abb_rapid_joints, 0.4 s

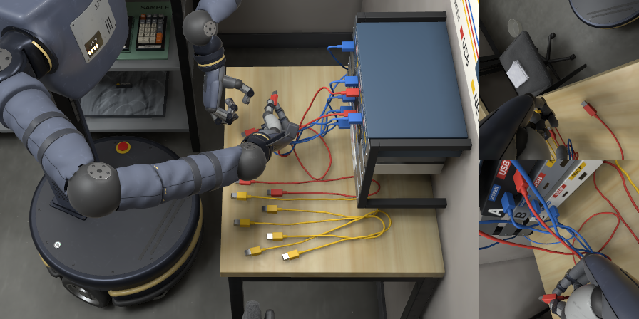R joints 95 29 -115 88 -16 35 -134, 508 59 140, -53 85 -6, 57 30 -77, 0, tips 14 39 123, 16 56 126, 6 46 62, -11 43 56, -22 41 51. L joints 97 31 -104 131 56 -67 -31, 443 46 101, 78 17 -60, 32 71 63, 16, tips 17 -25 107, 17 -69 108, 7 -44 74, -10 -41 66, -22 -40 59. Torso joints 646. Camera 886 -827 1394, -26 49 -84, 90 43 -3
T_ROB_R: MoveAbsJ [94.6,29.4,-115.3,87.8,-16.1,35.4,-134.5], vmax, fine, tool0;
T_ROB_R: g_MoveTo 0.0;
T_ROB_R: Set_thumb [13.5,38.8,123.3];
T_ROB_R: Set_index [16.0,55.8,125.5];
T_ROB_R: Set_middle [6.3,45.7,62.4];
T_ROB_R: Set_ring [-10.5,43.1,55.8];
T_ROB_R: Set_little [-21.9,41.4,50.7];
T_ROB_L: MoveAbsJ [96.7,31.0,-104.4,130.9,56.1,-67.3,-30.5], vmax, fine, tool0;
T_ROB_L: g_MoveTo 16.1;
T_ROB_L: Set_thumb [16.9,-25.1,106.6];
T_ROB_L: Set_index [17.4,-68.7,108.1];
T_ROB_L: Set_middle [6.6,-43.7,73.7];
T_ROB_L: Set_ring [-9.8,-40.6,66.2];
T_ROB_L: Set_little [-21.5,-39.6,59.3];
Set_torso [646.2];

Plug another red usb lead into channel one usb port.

T_ROB_R: MoveAbsJ [94.6,31.4,-114.4,95.1,-10.5,20.9,-124.5], vmax, fine, tool0;
T_ROB_R: Set_thumb [19.7,69.9,107.2];
T_ROB_R: Set_index [23.6,21.9,106.4];
T_ROB_R: Set_middle [6.3,45.6,62.1];
T_ROB_R: Set_ring [-10.7,43.4,55.5];
T_ROB_R: Set_little [-21.4,41.4,50.7];
T_ROB_L: MoveAbsJ [91.6,33.6,-103.0,131.0,48.8,-66.5,-15.1], vmax, fine, tool0;
T_ROB_L: Set_thumb [16.8,-24.9,106.8];
T_ROB_L: Set_index [17.4,-68.7,108.0];
T_ROB_L: Set_middle [6.6,-43.7,73.8];
T_ROB_L: Set_ring [-9.9,-40.8,65.5];
T_ROB_L: Set_little [-21.3,-39.6,59.4];
